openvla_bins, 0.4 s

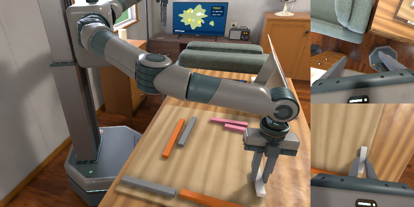R 317 224 688, 3 86 51, 97 9 -21, 21. L 55 -543 1502, 3 86 51, 7 51 -86, 128. Base. Camera 595, -3 -86 -51

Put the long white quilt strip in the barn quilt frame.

124 70 147 128 131 130 36 128 128 128 128 128 128 255 128 128 128
